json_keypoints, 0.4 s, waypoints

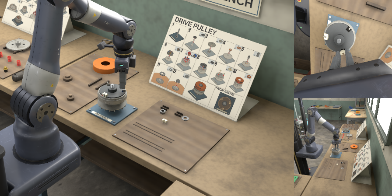R 436 -43 120, 0 -1 -100, 84 55 -1, 17. Base. Camera -681 -969 1000, 68 49 -54, 61 -79 5
{"arm": {"points": [435.8, -41.9, 240.1, 420.0, -53.6, 120.2, 451.3, -33.3, 119.9]}, "base": [0.0, 0.0, 0.000]}

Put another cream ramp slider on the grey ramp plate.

{"arm": {"points": [435.9, -42.5, 236.5, 423.1, -52.5, 116.7, 448.8, -35.7, 116.5]}, "base": [0.0, -0.1, 0.000]}
